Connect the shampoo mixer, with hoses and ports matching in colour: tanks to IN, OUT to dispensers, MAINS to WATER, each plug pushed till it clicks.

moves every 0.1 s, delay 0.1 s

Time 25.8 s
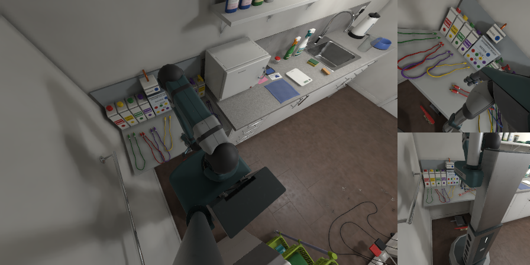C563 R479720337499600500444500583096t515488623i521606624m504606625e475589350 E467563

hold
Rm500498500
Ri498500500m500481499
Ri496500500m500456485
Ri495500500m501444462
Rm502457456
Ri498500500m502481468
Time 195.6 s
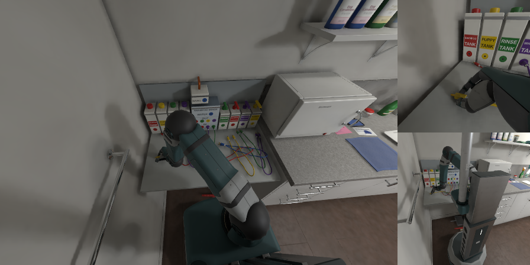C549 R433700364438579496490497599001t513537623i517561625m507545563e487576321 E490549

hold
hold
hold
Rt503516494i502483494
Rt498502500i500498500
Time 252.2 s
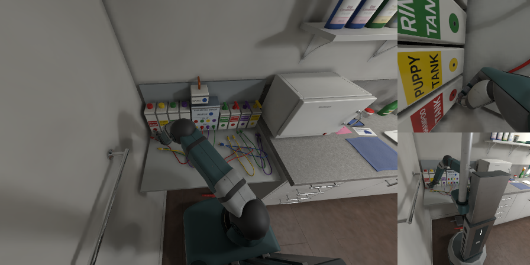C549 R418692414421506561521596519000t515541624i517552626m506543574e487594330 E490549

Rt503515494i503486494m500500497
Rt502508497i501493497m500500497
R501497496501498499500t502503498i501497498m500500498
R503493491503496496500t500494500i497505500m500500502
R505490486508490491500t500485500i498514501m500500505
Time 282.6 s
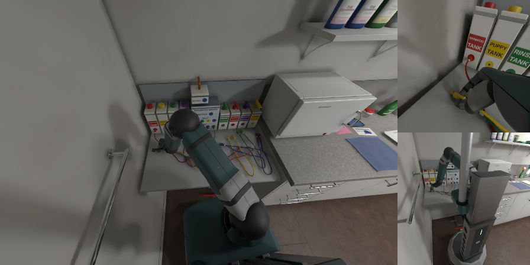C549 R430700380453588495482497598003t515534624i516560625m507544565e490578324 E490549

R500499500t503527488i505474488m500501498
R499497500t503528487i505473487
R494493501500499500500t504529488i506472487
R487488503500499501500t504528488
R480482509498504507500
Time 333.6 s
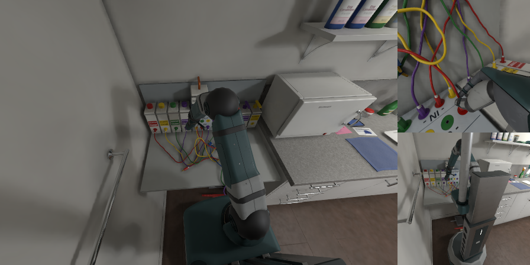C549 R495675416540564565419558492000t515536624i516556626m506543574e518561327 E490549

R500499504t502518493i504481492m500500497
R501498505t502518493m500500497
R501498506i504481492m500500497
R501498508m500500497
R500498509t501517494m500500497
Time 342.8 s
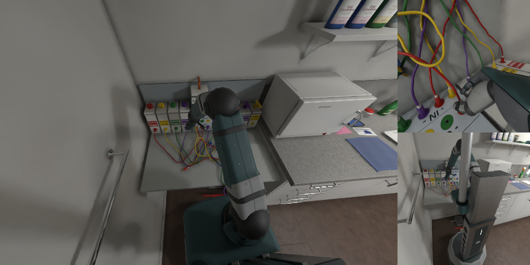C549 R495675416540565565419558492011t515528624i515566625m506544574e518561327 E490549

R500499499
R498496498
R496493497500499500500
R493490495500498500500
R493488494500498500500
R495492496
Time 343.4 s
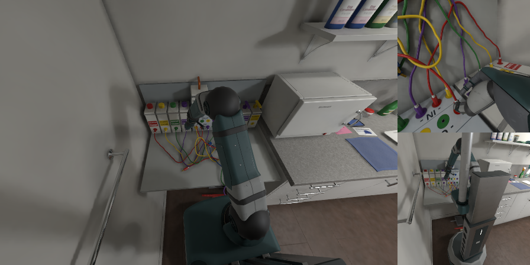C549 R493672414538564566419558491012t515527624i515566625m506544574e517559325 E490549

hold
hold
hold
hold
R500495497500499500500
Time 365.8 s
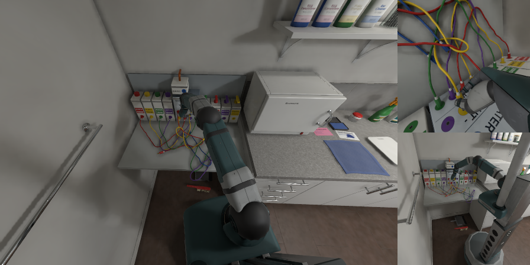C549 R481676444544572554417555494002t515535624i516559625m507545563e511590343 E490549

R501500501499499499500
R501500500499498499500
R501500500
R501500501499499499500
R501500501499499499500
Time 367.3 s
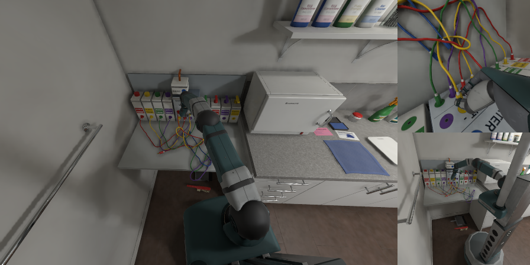C549 R481676447544572554419557490002t517534624i516559625m507545563e510596345 E490549

hold
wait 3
R500499502
hold
R500498503
R501498503
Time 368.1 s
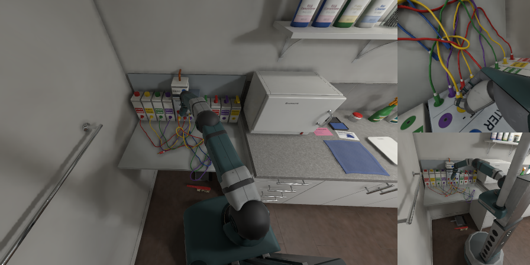C549 R481676447544572554419557490002t517534624i516559625m507545563e510597345 E490549

R501498504
R501498504
R501498505
hold
R501499503500501500500
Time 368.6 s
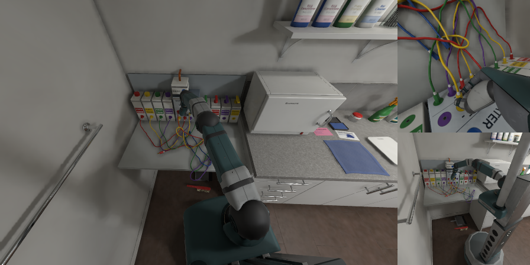C549 R481675448544572554419557490002t517535624i516559625m507545563e510598345 E490549

R501499501
R501499501
hold
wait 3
R501498503t503534483i506468483
R502498505t503535482i507466482
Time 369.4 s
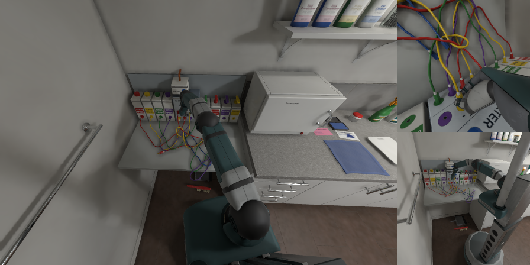C549 R481675447544572553419557490002t516535624i516559625m507545563e510599345 E490549

R502498506
R502498507i506466481
R502498508
R502498508
hold
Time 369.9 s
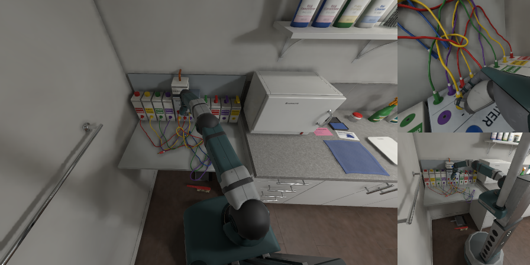C549 R481675449545572553419558490001t517536623i517559625m507545563e510602346 E490549

hold
hold
hold
hold
hold
R501500503t500518493i502481492
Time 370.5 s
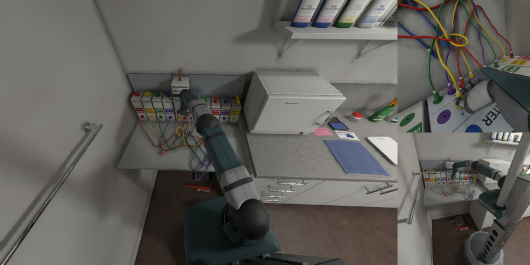C549 R481675449545572553419558490001t518536623i517559625m507545563e510602347 E490549

R501500500t499500500i500499500
R501500499t500498500i500502500
R500500500501500501500t500496500i501504500
R500500497504501502500t500496500
R500500493506501503500i500502500
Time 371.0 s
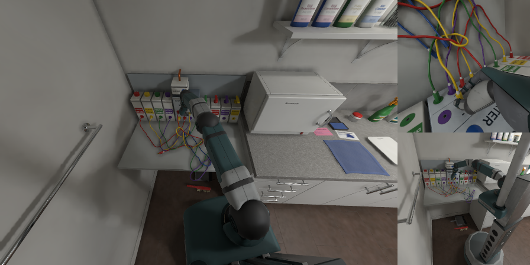C550 R481675448544572554418557492007t518532624i517563625m507545563e510597345 E490549

R500499489507501504500m500500501
R500500489507501504500t499498500m500499505
R500501490508502504500i499501500m500498507
R500501490507502504500t498499501m500498508
R499500493m500498504
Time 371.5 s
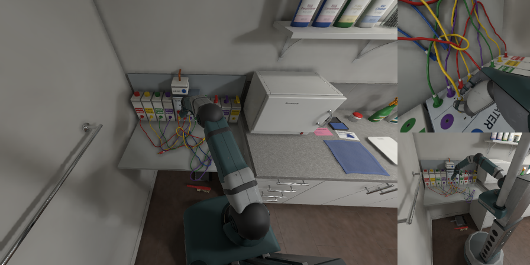C549 R481675444541567562414552500009t517529624i516565625m507543568e511585341 E490549

R499500497501500501500m500500502
Rt499500500m500500502
hold
R500499500500500500500
Rm499501501
R500500500
Rm500501501
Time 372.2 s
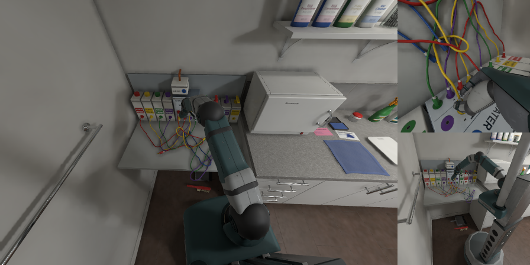C549 R481675443540566563414550502010t515529625i516565625m506543573e512582339 E490549

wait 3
Rt500505500i500495500
hold
Rt500505500i500495500
Rt500505500i500495500
Rt500505500i501495500
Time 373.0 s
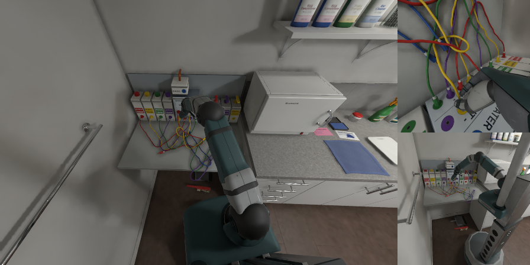C549 R481675443540566563414551502004t515533625i516561626m507543574e512582339 E490549

Rt500505498i501494498
Rt502518493i503482493m500500498
Rt500505499i500495499m499500500
Rt500506499i501494499m500500498
R501499501
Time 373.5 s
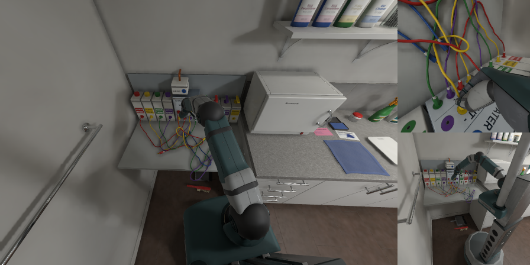C549 R481675442540566563414551502000t515537624i516555625m506543573e512582339 E490549

R501499504t500507498i501494498m500500498
R501499505t500508498m500500498
R502499507i501493497m500500498
R502499508t500509497i501492497m500500497
R502498509501501500500t500510497i501490497m500500497
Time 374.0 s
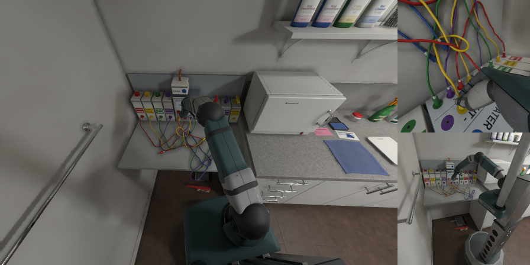C549 R481675444540566563414551502000t516538625i516556625m506544571e512582340 E490549

R502498510m500500497
R503498511t499511496i502489496m500500497
R504499513t498509497i502490497m500500497
R505499514501501500500t497507498i501492498m500500497
R505499515i501491497
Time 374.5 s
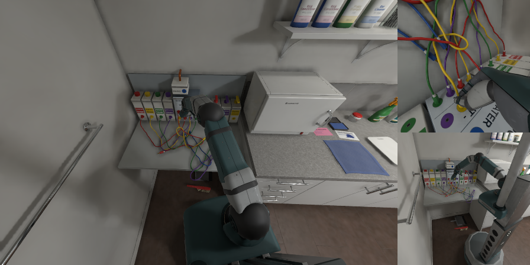C549 R482674445541567562414551502000t519539624i517556626m506544566e512584342 E490549

R505499516t496507498m500501498
R505498516t495506498i500493497m500501499
R506497515t495505498i500494498m500501500
R506499515t495506498i500492498m500500501
R506502512m500500502
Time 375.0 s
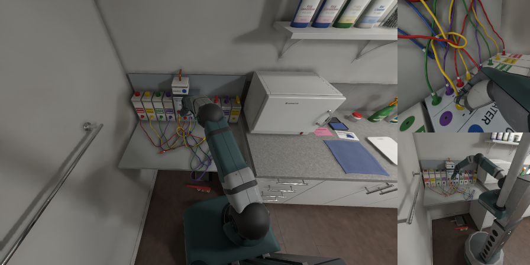C549 R482674446541567562414551502000t519539624i517556625m506545564e512585342 E490549

R506501512m500499503
R505501512
R506500512
R505500510i500493498
R503502502502500500500t497503499i500497499m500500502
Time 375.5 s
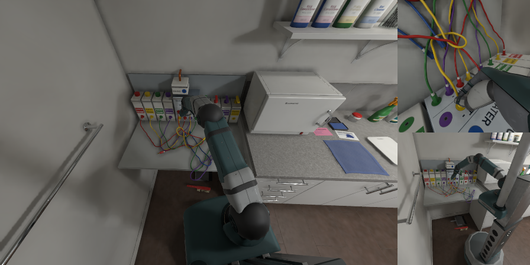C549 R481674446541567562414551502000t518538624i517555626m506544567e512585342 E490549

R501503495502499500500t497496500i499504500m500500505
R501504493501499500500t497491500i499509500m500500505
R501503494t499490500i499509499m500500505
R499499496m500500502
R498499496t500497500m500500502
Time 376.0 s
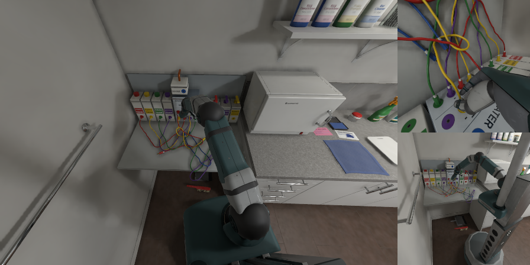C549 R481675443540566563414551502008t515530624i516564625m507544573e512582340 E490549

Ri500501500
hold
R501500500
R502500501
hold
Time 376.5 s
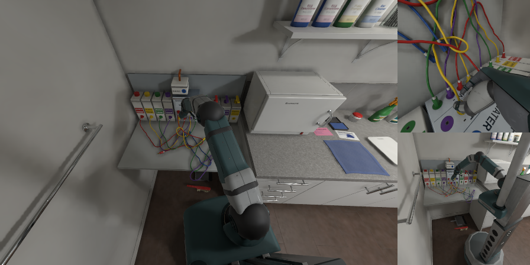C549 R481675442540566563414550502011t515528624i516565625m507544574e512581339 E490549

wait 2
R500500499t500499500i500501500
hold
R498496498
R496492497500499500500
R493489496
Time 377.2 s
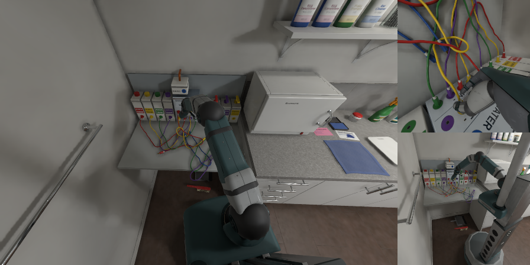C549 R481675442540566563414550502012t515528624i516566625m507544574e512581339 E490549

R493488495500499500500
R496492497500499500500
hold
hold
hold
hold
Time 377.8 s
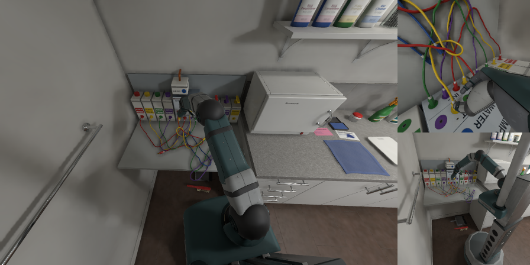C549 R478670440539566564414551500012t515528624i516566625m507544574e511578337 E490549

R506491496500502501500
R514484491501505503500
R527482483504513509500
R538488477506520514500
R544499474507523517500
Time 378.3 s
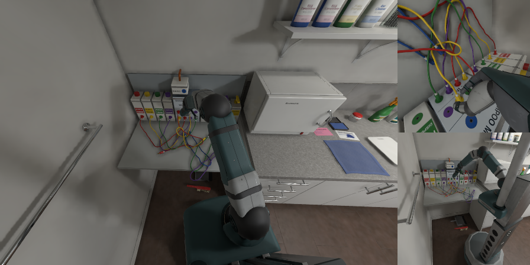C549 R486665436541567561411543513012t515528624i516566625m507544574e514570334 E490549

R545509473507524518500
R544519474507524519500
R543527475507523519500
R541534477507520517500
R537537480506517514500
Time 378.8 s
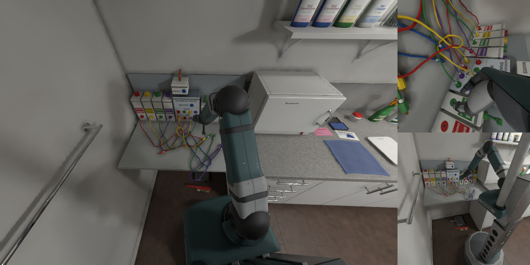C549 R508673422541574553416508554012t515527624i516566625m507544574e524560328 E490549

R527532486504511509500
R516524491502506504500
R508514496
hold
hold
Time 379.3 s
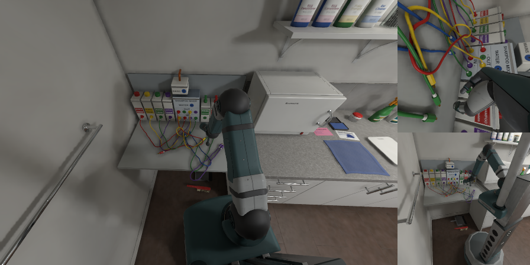C549 R518686416540577551424496565012t515527624i516566625m507544574e528566334 E490549

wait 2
R500500500
R500501499
R501503498499501501500
R502506498498502502500
R502509497497503503500
R503512497497503503500
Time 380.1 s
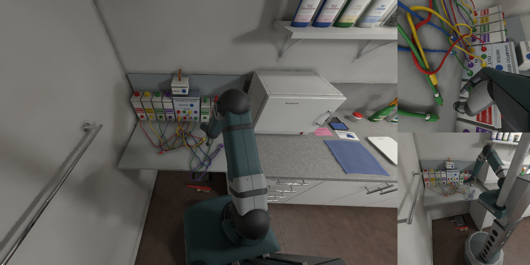C549 R518688416539578548425496567012t515527624i516566625m507544574e528567335 E490549

R503515496497503502500
R503518496
R502521496499501501500
R502522497
R501518498
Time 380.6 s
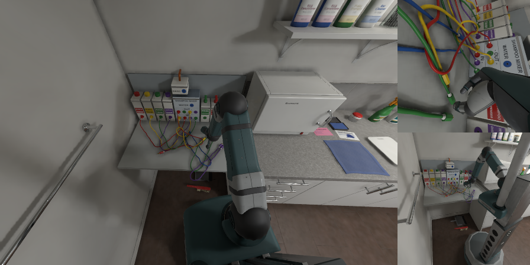C549 R520697414539581544428497569012t515527624i516566625m507544574e528573339 E490549

R501512499
hold
hold
R500503500t502504500i500497500
hold
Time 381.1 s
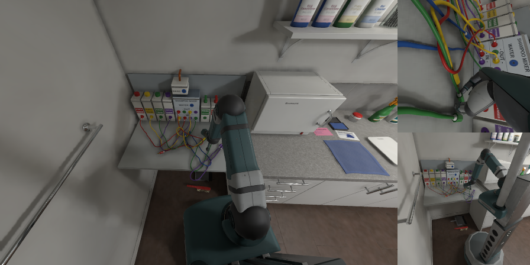C549 R520701413539581544428497569010t513529624i515566625m507544574e528575340 E490549

Ri500496500
Rt502504500i500496500
Ri500495500
Rt502504500i500495500
Rt502504500i501494500
R500503500t502504500i501493499
Rt502499500i501494499
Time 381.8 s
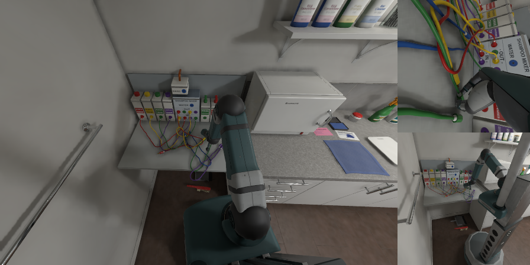C549 R520700413539581545428496569004t513533624i515562626m507544574e528575340 E490549

Rt502510497i502486496m500500499
Rt504522492i504476490m500500497
Rt505531486i506469484
Rt505529487i506470485m500500497
Rt505530486i506470485m500500497
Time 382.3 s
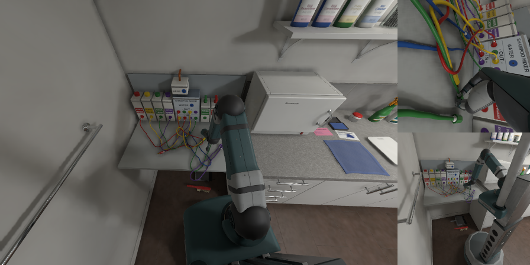C549 R520700414539581545428496569001t514535624i516559626m507544572e528575340 E490549

Rt505529487m500500497
Rm500500497
hold
Rm500500497
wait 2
R501502499m500500497
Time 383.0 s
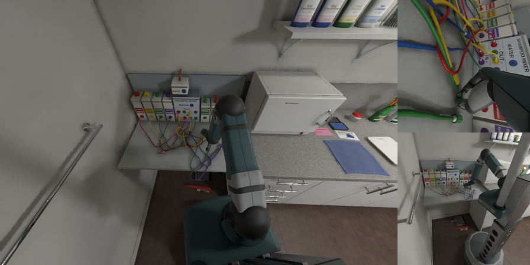C549 R520700414539581545428496569001t514535624i516559625m507544566e528575340 E490549

R501500499
R500492500
R497482501
R491468504500497498500t504523491i504476490m500501499
R485460507499495497500t503516495i502484494m500501498
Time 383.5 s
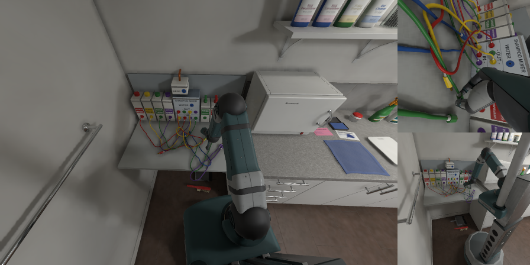C549 R518694414539581545427497568001t514535624i516559626m507544563e527570337 E490549

R479457511498493495500t503514496i502486495
R475460514498491494500
R472464515498489492500t503516494i503484494
R469468516498488492500t503519493i503481493m500500501
R468473517498487491500t503522491i503478491
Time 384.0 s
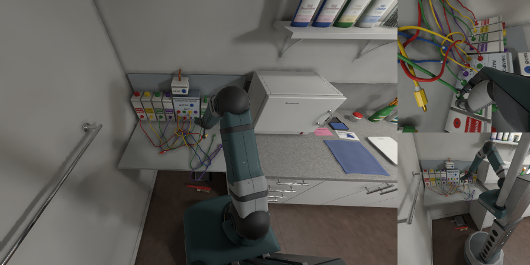C549 R507675420540578549418507556003t514534624i516559626m507545562e525561329 E490549

R468478517498487491500t504525490i504475490
R468483517498487491500t504528488i505473488
R467487517498488492500t505530486i506470485
R467491518498487492500
R467496518499487492500
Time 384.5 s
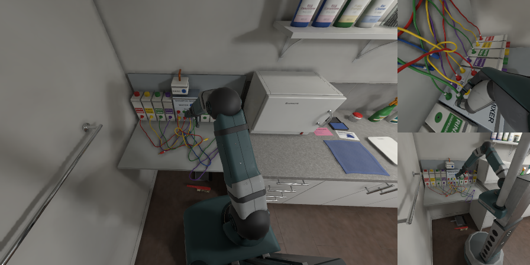C549 R491665429540573555409522536002t514535624i516559626m507545563e519561328 E490549

R467501518499487492500
R467507519499488492500
R468515520499488493500
R470521521499490494500
R479522516499494497500
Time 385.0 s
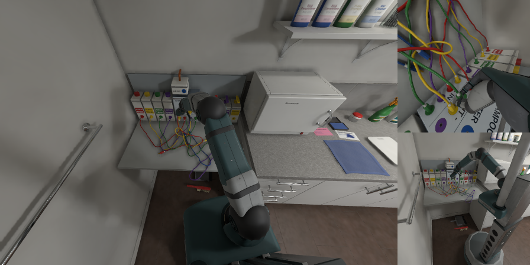C549 R474669440538569562408537515002t514535624i516559626m507545563e511573335 E490549

R488519510500497499500
R496511504
Rt504523491i504476490
Rt503516495i502484494m500500499
R500500500t503514495i502486495
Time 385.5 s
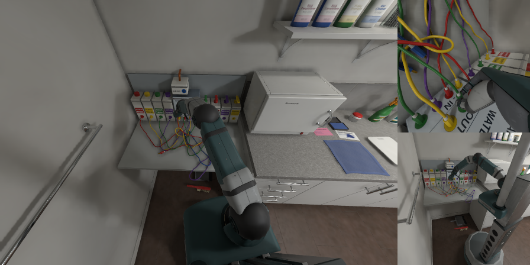C549 R470675444537568563409539512002t514535624i516559626m507545563e508584339 E490549

hold
R500500500
hold
hold
hold
R500500500499500499500
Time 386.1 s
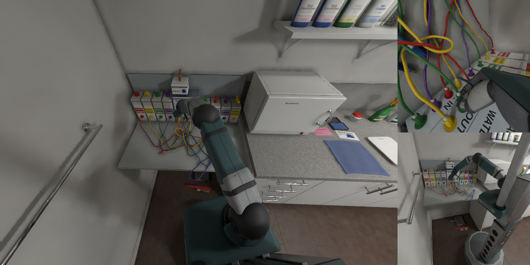C549 R470675444537568564408539512003t515535624i516560626m507545562e508584339 E490549

R501500501498499498500
R501500501498499498500t501514496m500500501
R501500501498499498500
R501500501497498497500
R501500501497498497500
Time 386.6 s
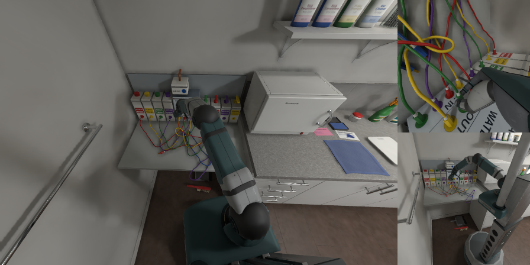C549 R470676444538569562409541509003t515534624i516559626m507545562e507585339 E490549

R501501501497498497500
R501501501497499498500
R501500502498499498500
hold
R500500502
